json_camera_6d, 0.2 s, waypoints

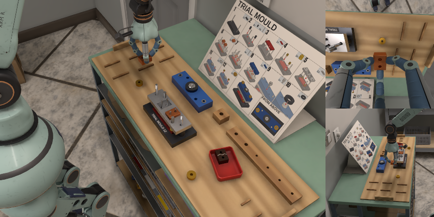R -56 -183 1097, 2 65 76, -5 -76 65, 27, tips 0 -22 146, 21 12 145, -16 10 145. Base. Camera 848, -2 -66 -75
{"arm": {"position": [-0.056, -0.183, 1.097], "rotation": [-0.999, 0.049, -0.012, -0.045, -0.759, 0.650], "gripper": 0.027, "thumb": [0.000, -0.022, 0.146], "index": [0.021, 0.012, 0.145], "middle": [-0.016, 0.010, 0.145]}, "base": [0.000, 0.000, 0.000]}

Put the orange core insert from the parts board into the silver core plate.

{"arm": {"position": [-0.036, -0.153, 1.055], "rotation": [-0.999, 0.049, -0.012, -0.045, -0.753, 0.657], "gripper": 0.013, "thumb": [0.001, -0.004, 0.137], "index": [0.001, -0.005, 0.132], "middle": [-0.001, 0.000, 0.137]}, "base": [0.000, 0.000, 0.000]}
